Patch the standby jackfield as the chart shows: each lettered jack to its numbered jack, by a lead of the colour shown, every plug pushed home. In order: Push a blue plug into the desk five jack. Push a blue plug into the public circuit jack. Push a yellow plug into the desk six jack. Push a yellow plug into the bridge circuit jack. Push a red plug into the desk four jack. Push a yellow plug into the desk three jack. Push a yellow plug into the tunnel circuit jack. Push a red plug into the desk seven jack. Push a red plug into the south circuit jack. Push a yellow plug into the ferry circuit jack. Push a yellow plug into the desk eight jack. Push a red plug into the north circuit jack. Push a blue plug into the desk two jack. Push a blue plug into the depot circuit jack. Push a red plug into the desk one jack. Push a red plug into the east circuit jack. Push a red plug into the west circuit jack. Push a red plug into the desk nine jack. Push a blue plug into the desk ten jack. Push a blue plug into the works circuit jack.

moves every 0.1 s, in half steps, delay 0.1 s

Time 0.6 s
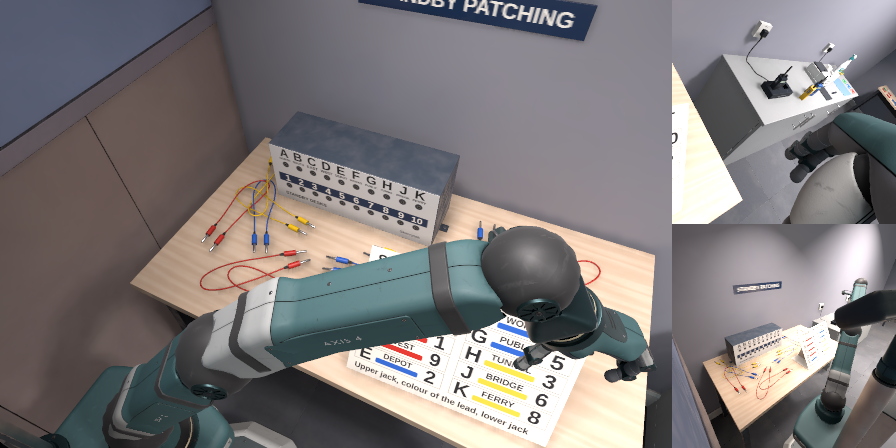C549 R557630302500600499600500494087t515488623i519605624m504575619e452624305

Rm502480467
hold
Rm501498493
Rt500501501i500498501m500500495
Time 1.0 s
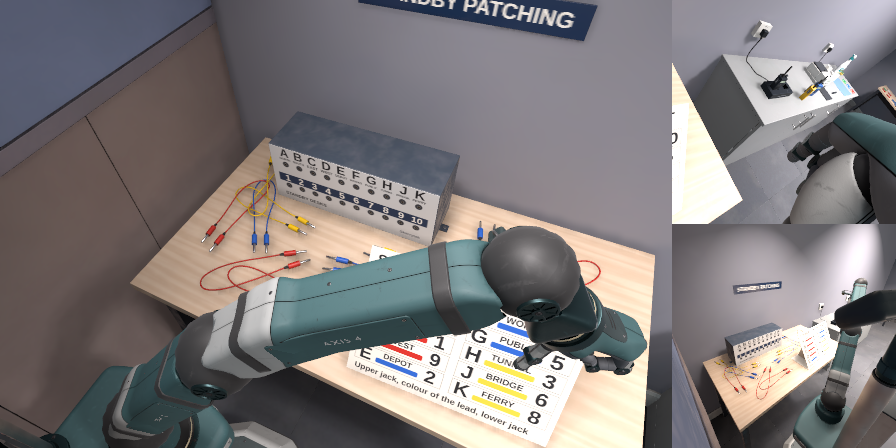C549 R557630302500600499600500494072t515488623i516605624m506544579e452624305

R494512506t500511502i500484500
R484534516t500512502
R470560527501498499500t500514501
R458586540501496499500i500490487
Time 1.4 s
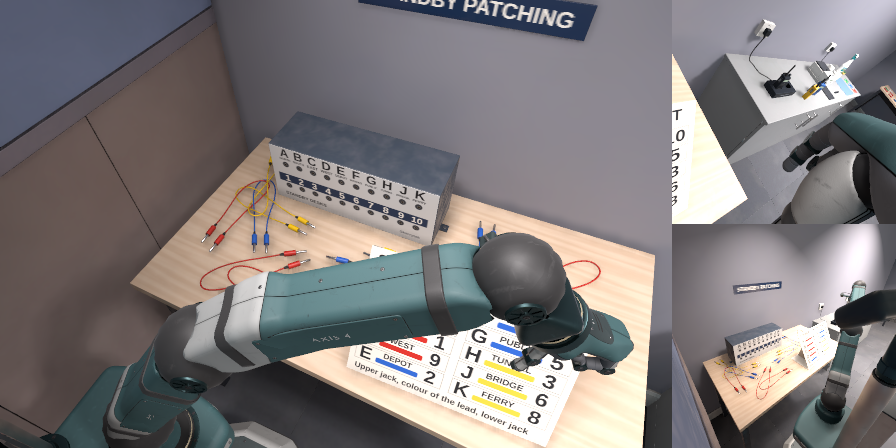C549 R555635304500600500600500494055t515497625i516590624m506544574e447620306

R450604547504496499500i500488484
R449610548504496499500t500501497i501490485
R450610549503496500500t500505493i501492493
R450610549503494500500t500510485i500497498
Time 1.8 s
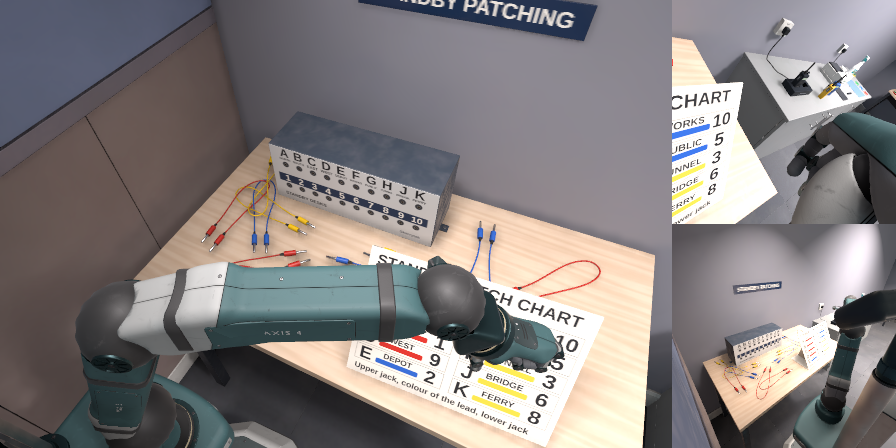C549 R545657313502600502600498497041t515504624i516577608m506544574e428611309

R456594544503496500500t500511484i500496500
R467568532503496500500t500510488
R482540521501498501500t500503499i500499500
R493518510t500504501i501493498m500500498
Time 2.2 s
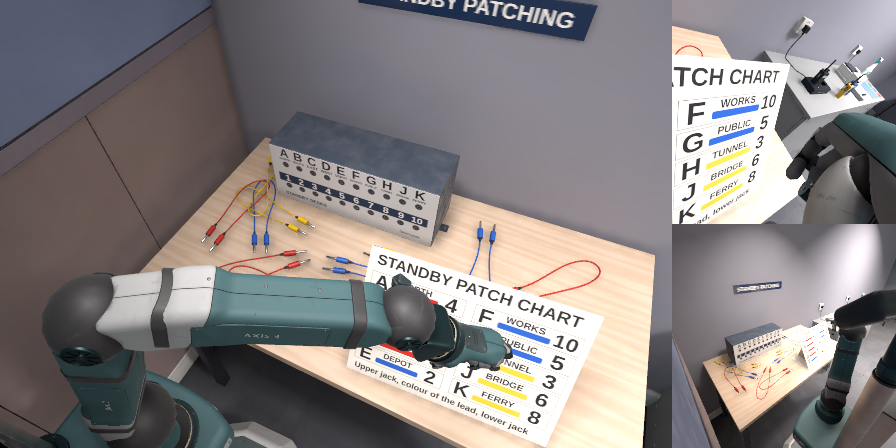C549 R537674321502600504600498501026t516517608i516573608m506544574e420609310

Rt501502498i500499500m500499500
Rt500500497m500499500
Rt500499497m500500501
Rt500501499i500502500
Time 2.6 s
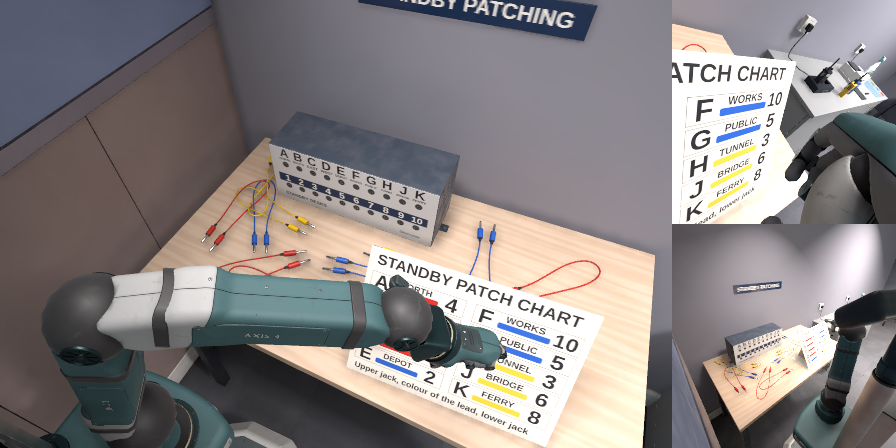C549 R536675322501600505600499501023t516519607i517571608m506543574e420609310

R500498500t501503500
R500492500e500492500
R500484500e500482500
R500476500e500474500
R500470500e500468500
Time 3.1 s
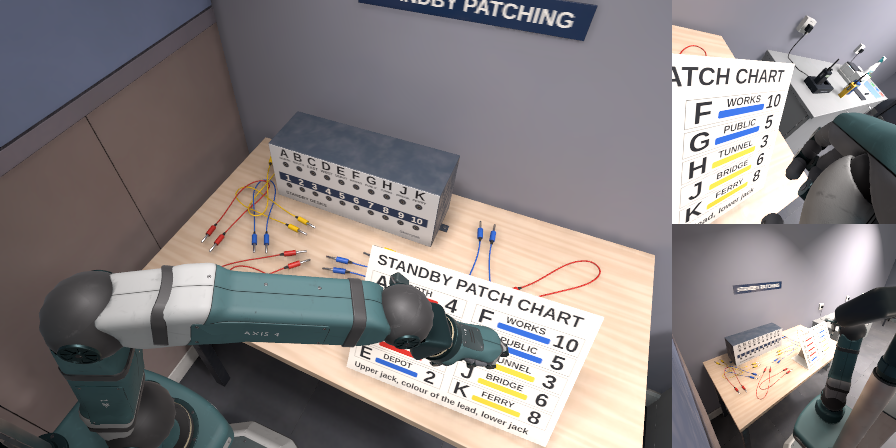C549 R536674322501600505600499501022t517521607i517572608m506544574e420607310

R500462500e500462500
R500454500e500458500
R500448500e497458500
R500450500e497458500
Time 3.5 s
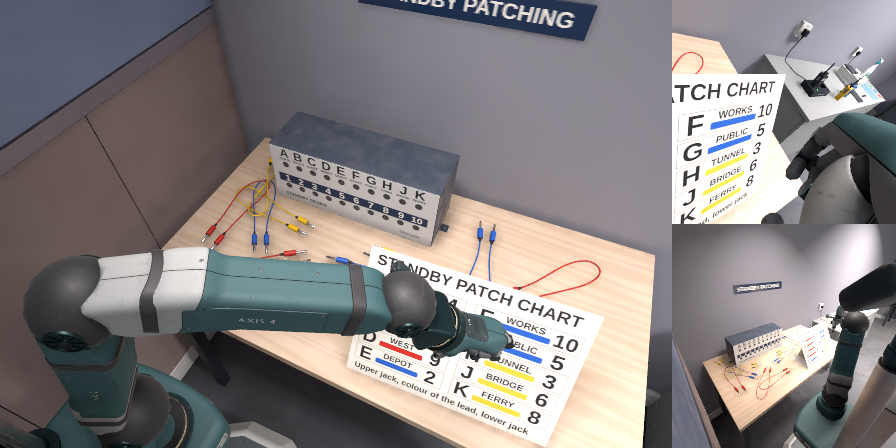C549 R536665322501600505600499501022t517521607i517572608m506544574e420599310

R500456500e500458500
R500458500e500458500
R500460500e500458500
R500458500e500458500
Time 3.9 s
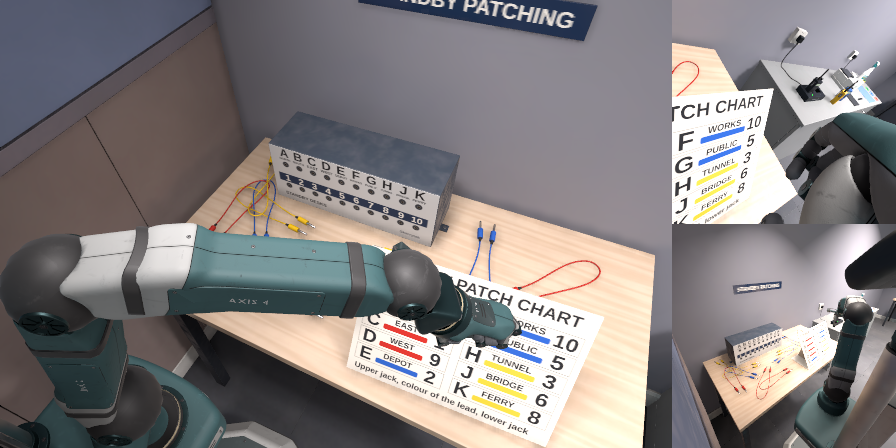C549 R536655322501600504600499501022t517521607i517572608m506544574e419590310

R500458500e500458500
R500460500e500458500
R499458501e500458500
R499458501e500458500
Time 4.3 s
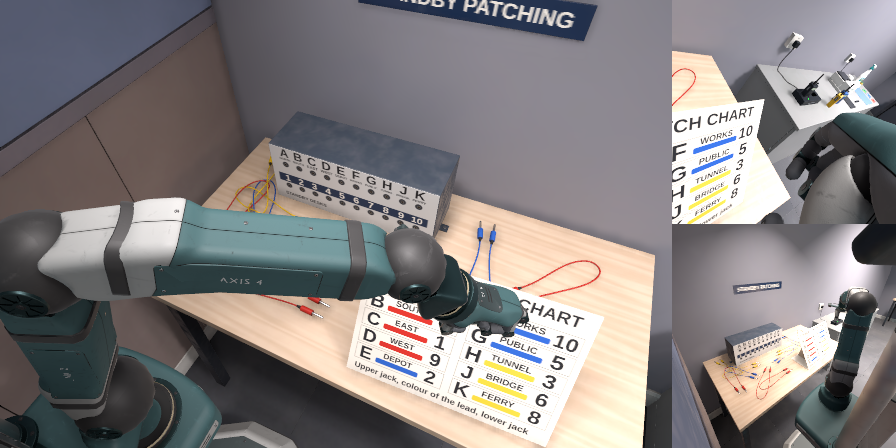C549 R536646322501600504600499501022t517521607i517572608m506544574e419581310

R500456500e500458500
R500458500e500458500
R500460500e500458500
R500458500e500458500
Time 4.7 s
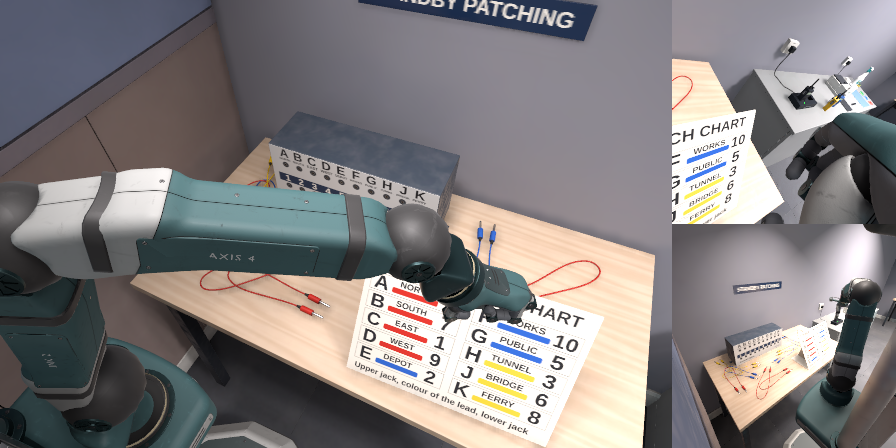C549 R536637322501600505600499501022t517521607i517572608m506544574e419572310

R500458500e500458500
R500458500e500458500
R500460500e500458500
R500458500e500458500
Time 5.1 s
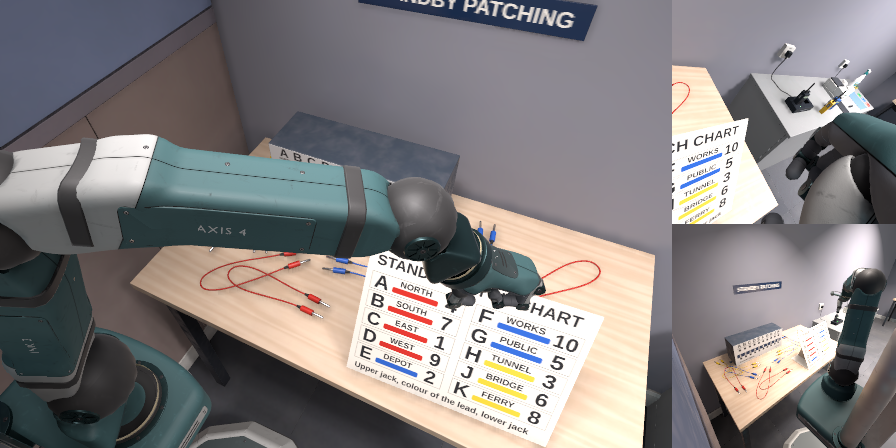C549 R536628322501600505600499501022t517521607i517572608m506544574e419563310

R500456500e500458500
R500458500e500458500
R500460500e500458500
R500458500e500458500
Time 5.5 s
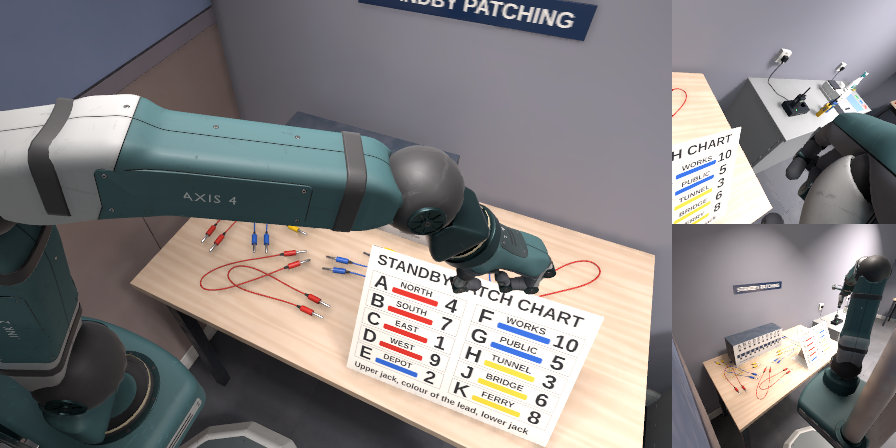C549 R536619322501600505600499501022t517521607i517572608m506544574e419554310

R500458500e500458500
R500458500e500458500
R500458500e500458500
R500458500e500458500
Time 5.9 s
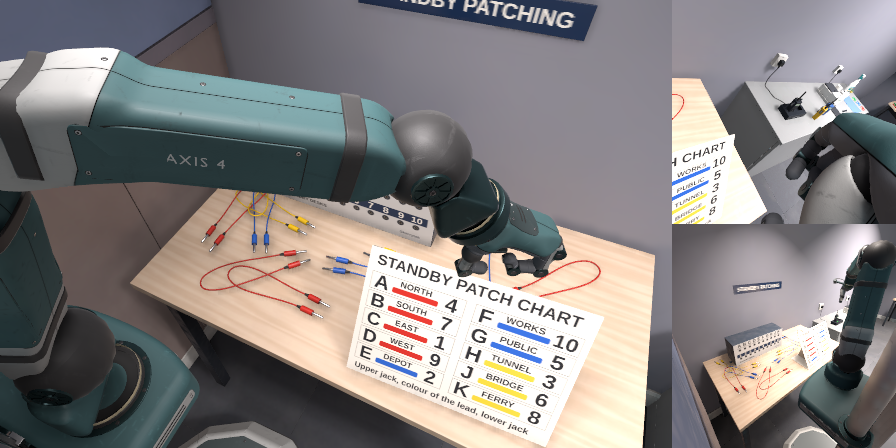C549 R536610322501600504600499501022t517521607i517572608m506544574e419545310

R500460500e500458500
R500460500e500458500
R500464500e500458500
R500470500e503458500
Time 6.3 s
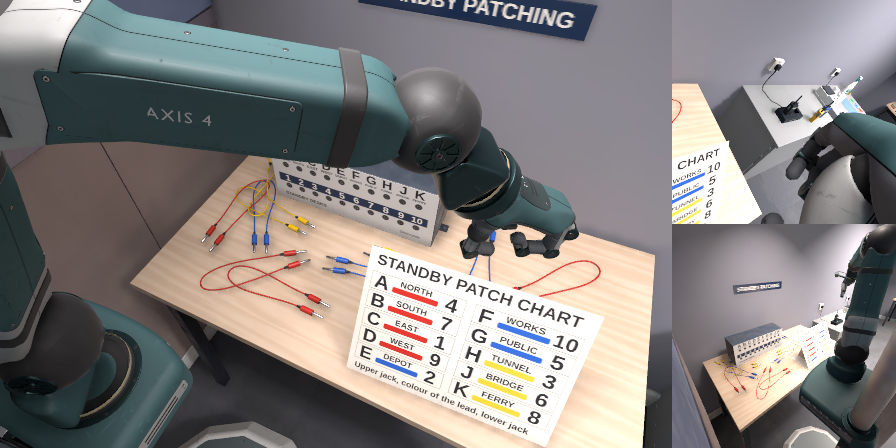C549 R536601322501600504600499501022t517521607i517572608m506544574e419536310

R500478500e501468501
R500486500e500484500
R500492500e500496500
hold
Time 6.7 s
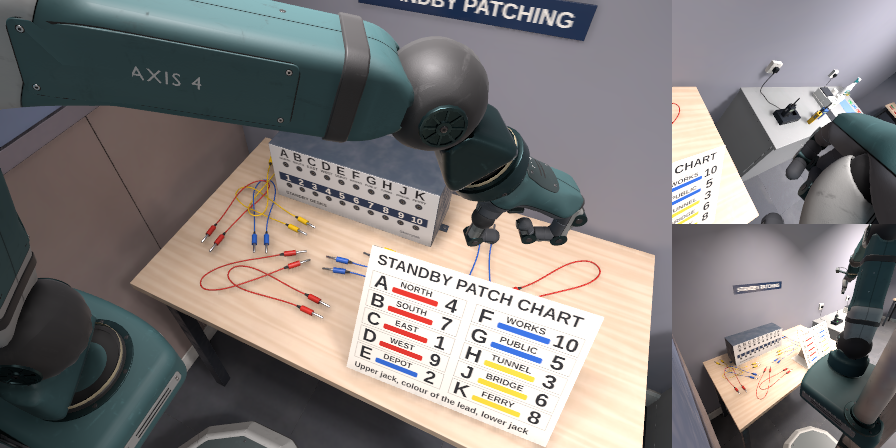C549 R536596322501600504600499501022t517521607i517572608m506544574e420529310

hold
hold
B503500500
B514500500
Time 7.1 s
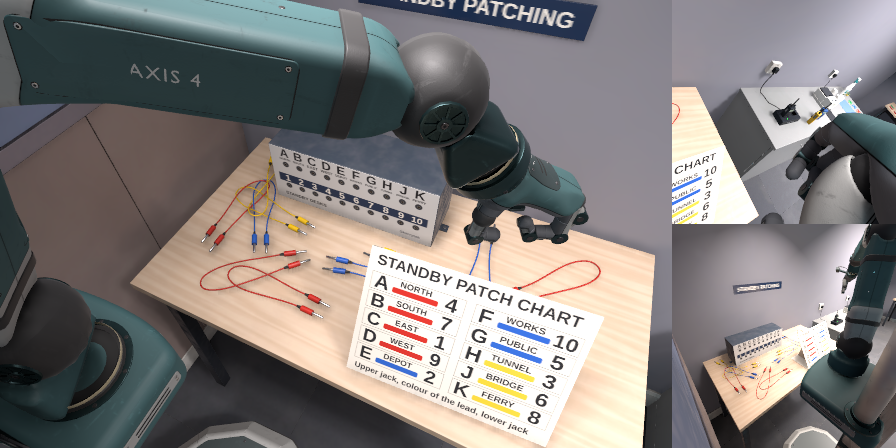C549 R536596322501600504600499501022t517521607i517572608m506544574e420529310

R501500504 B530500500
B544500500
B552500501
B555500501
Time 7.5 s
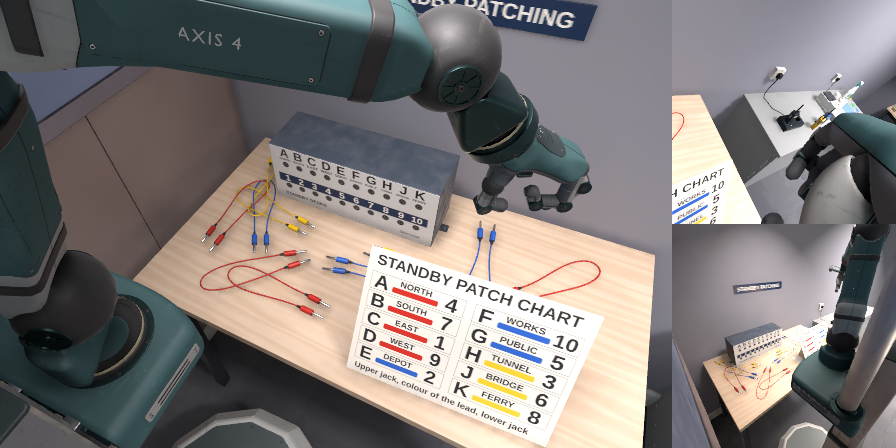C549 R542596335501600505600499501022t517521607i517572608m506544574e424529320

B551500501
B542500500
B528500500
B513500500
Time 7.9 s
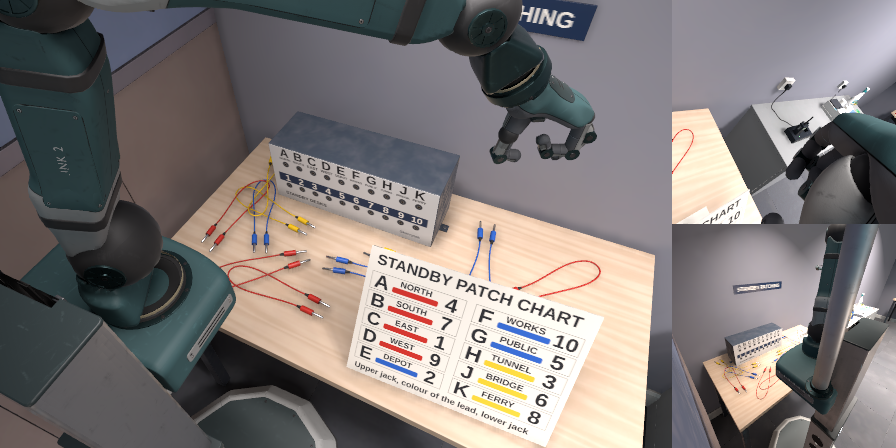C549 R551596354501600504600499501022t517521607i517572608m506544574e433529340

hold
hold
hold
hold
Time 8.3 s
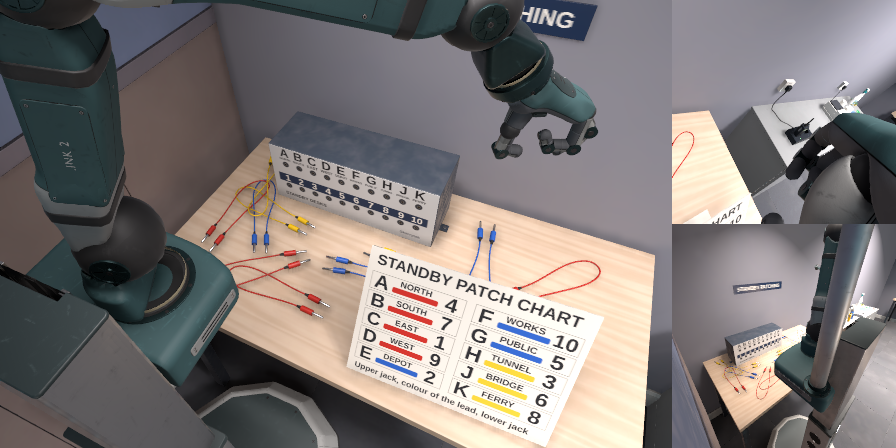C549 R551596355501600505600499501022t517521607i517572608m506544574e435529343

hold
hold
R489518511501498501500
R479540527500496503500
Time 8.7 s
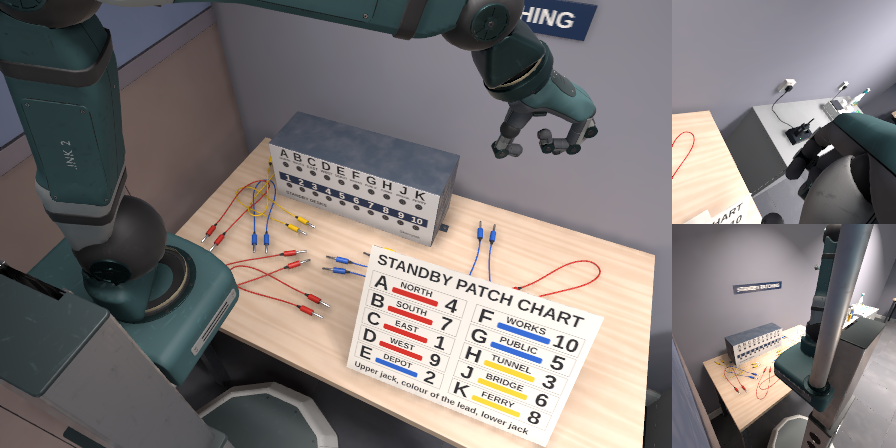C549 R551596355501600505600499501022t517521607i517572608m506544574e435529343

R466566545501492504500
R455582556501490504500
R449592565503488506500
R447596566501488507500
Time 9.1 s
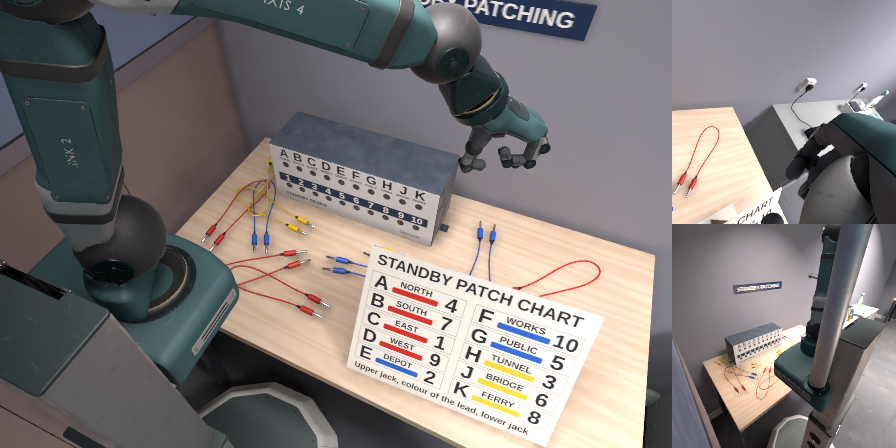C549 R543611365498600505600502507022t517521607i517572608m506544574e433529344

R447598566501486507500
R447596569501486507500
R447596569501486507500
R447596569501486507500
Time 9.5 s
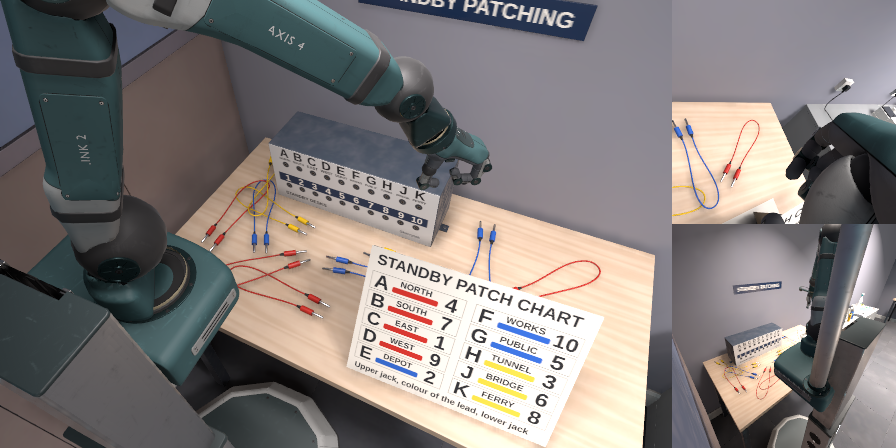C549 R532632379492600505598507517022t517521607i517572608m506544574e436529347

R446598568501486507500
R446600565501486504500
R449604556504488501500
R450608549504490499500
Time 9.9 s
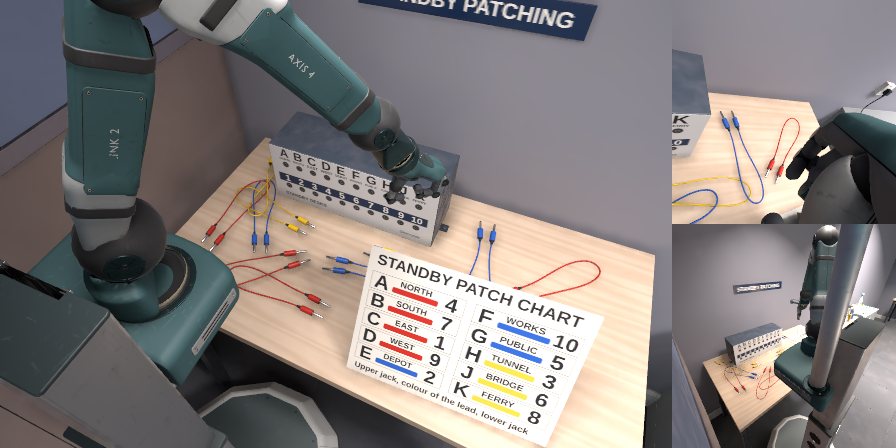C549 R520654392488599505596510528022t517521607i517572608m506544574e445533353

R452612542506492497500
R452614537507494496500
R452616534509494494500
R455614534509494494500
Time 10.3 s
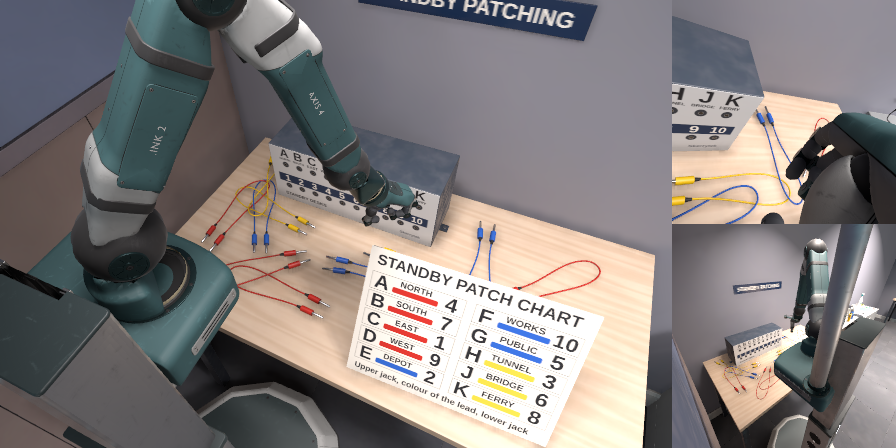C549 R510678400489599508594507534022t517521607i517572608m506544574e458541364

R455614534507494496500
R457608531507494496500
R465588524507494496500
R473562518506496497500
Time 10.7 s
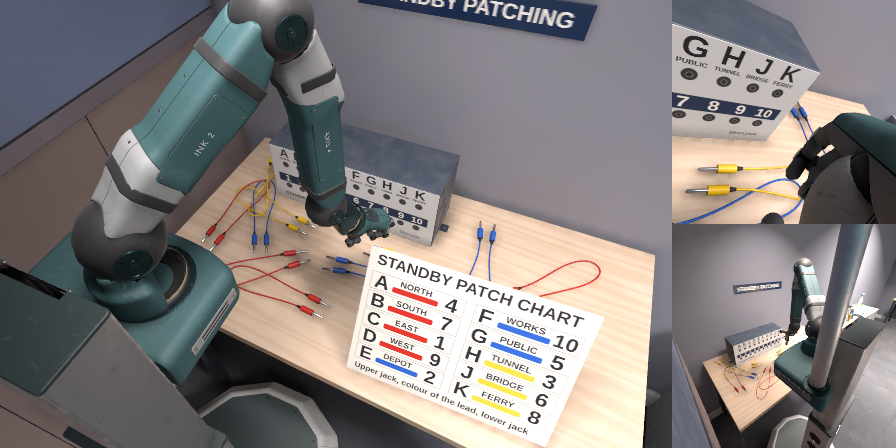C549 R501701406492599513592503539022t517521607i517572608m506544574e472559378

R486532511
hold
hold
R500498500
R499502501
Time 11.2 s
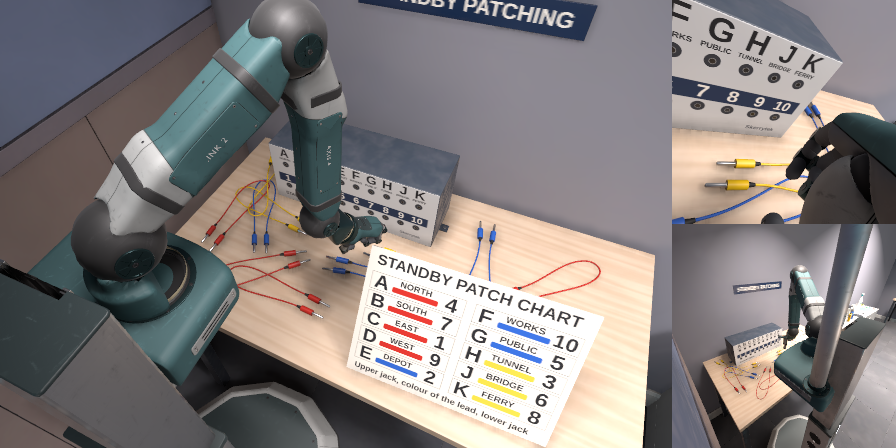C549 R499707408492599515592501540022t517521607i517572608m506544574e475568384

R493514504501498499500
R486532508
R477556514504496499500
R472574520506494497500
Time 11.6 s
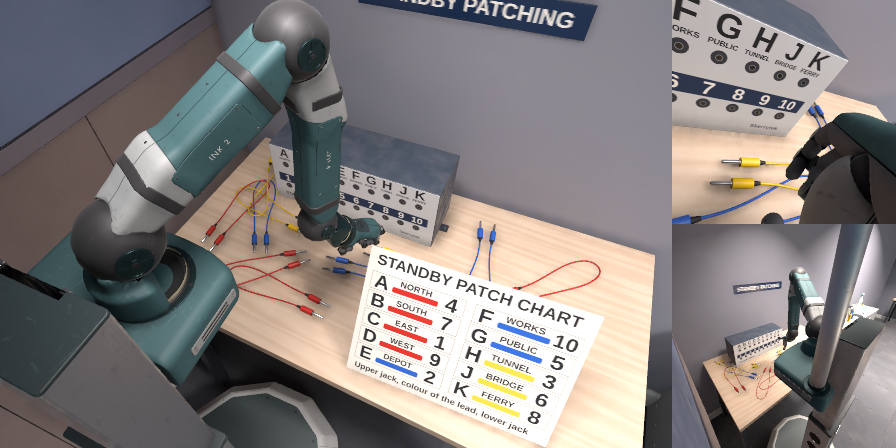C549 R497711409493599515591501541022t517521607i517572608m506544574e476571386

R469582523506494497500
R469580523506494497500
R474564517504496499500
R480544511503496500500
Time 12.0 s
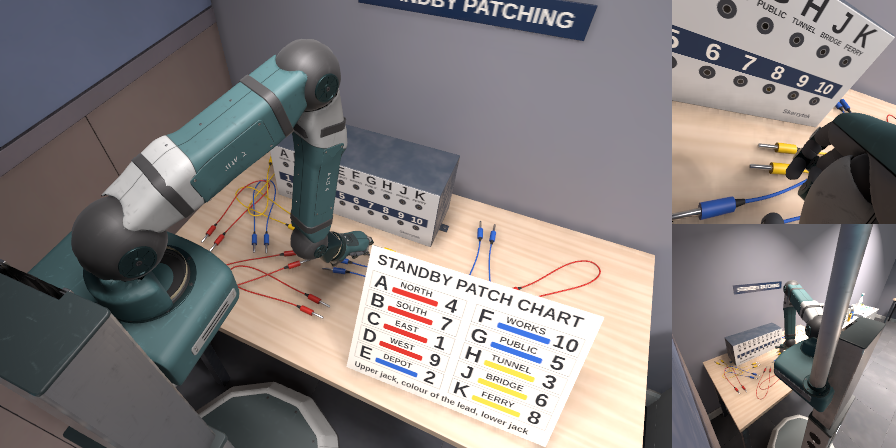C549 R491727414494598519589497545022t517521607i517572608m506544574e479589395

R490520507
hold
R500500500
hold
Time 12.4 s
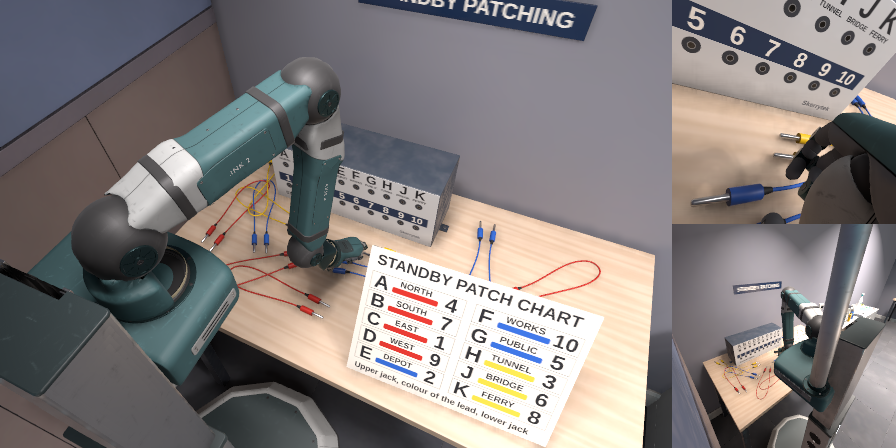C549 R489733415493598520589497546022t517521607i517572608m506544574e478596398

R499500501500498500500t500505499i500495500
R490504510496488496500
R480508520492476491500t500504500
R472512528486466489500t500502500i500495500
R466514534482460487500
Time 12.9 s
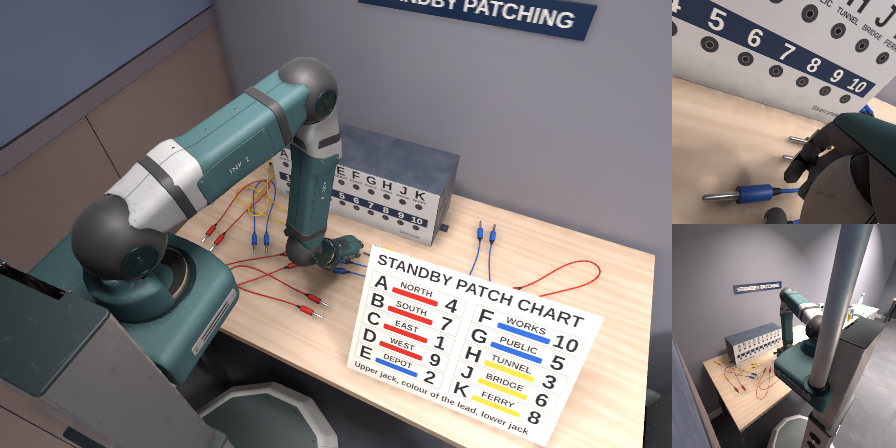C549 R487734417495599516584496554015t517526606i517568608m506544574e477597400

R466520531484460487500t500502500i500496500
R472526528489468489500t500503500i500498500
R483530517493482493500
R493528507t500500499i500498499
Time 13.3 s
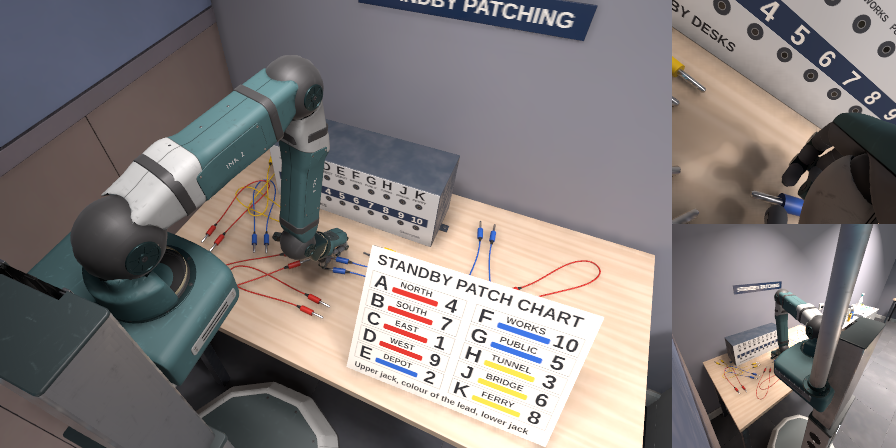C549 R480738423502600504566496575011t517528606i518564608m506544574e471600406

R496518501t501503498i501495498m500500498
R497508500499500501500t501506497i502492496m500500497
R497506500500500500500i501493497m500500497
R500504500t499499502i499504502m500500502
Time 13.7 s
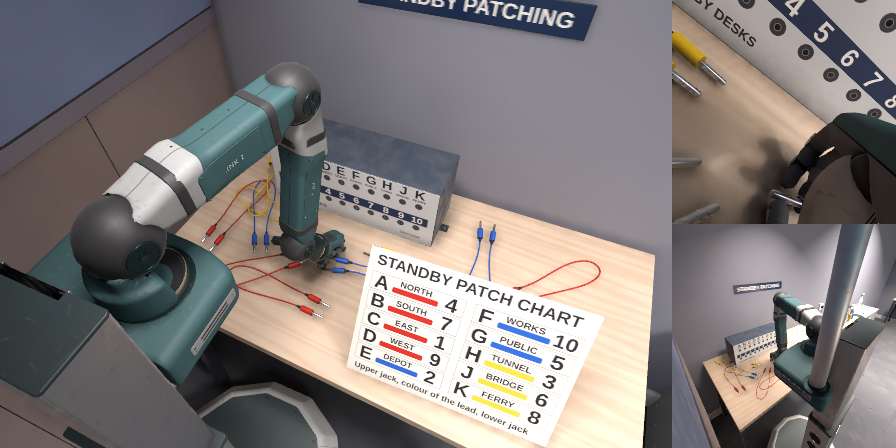C549 R479742424502600502564497577005t518532604i519560606m506543573e470603407

Rm500500502
hold
Rt500496502m500500501
Ri500502501
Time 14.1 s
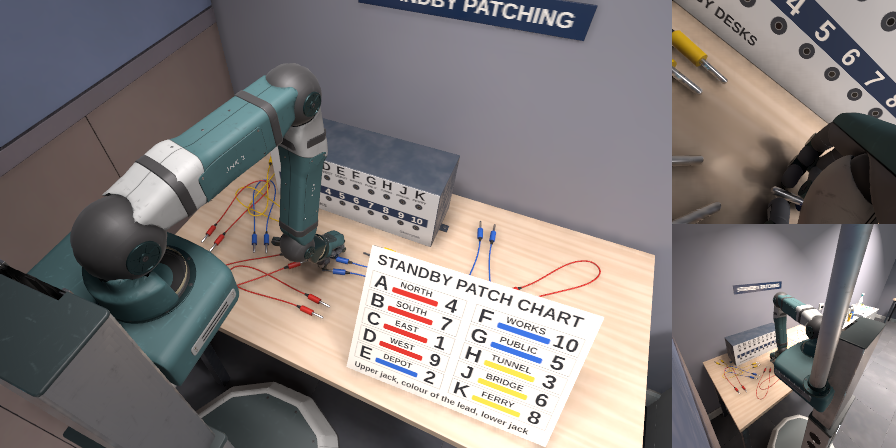C549 R480742424502600503564496577006t518532605i518562607m506543574e470603407

Rt500503501i500496501
hold
Ri500495500
Rt500503500i501495500
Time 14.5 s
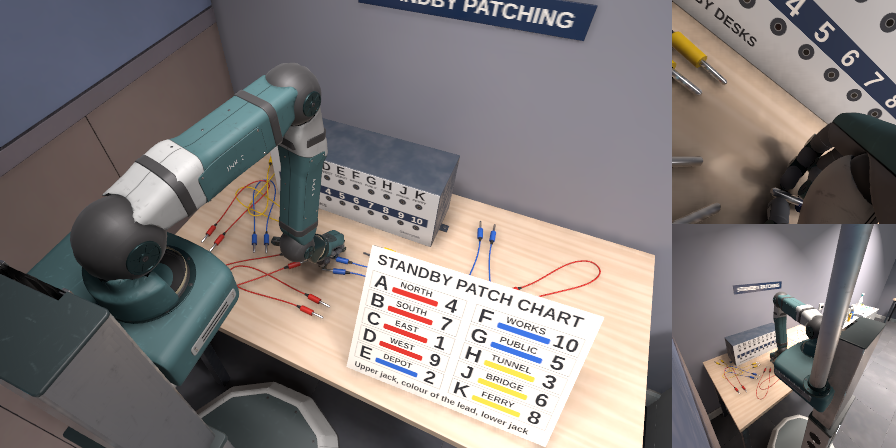C549 R480742424503600503564496577003t518534606i518560608m506543574e470603407

Ri501495500
Ri501495500
Ri500498500
Rt500500499i500498499m500500499
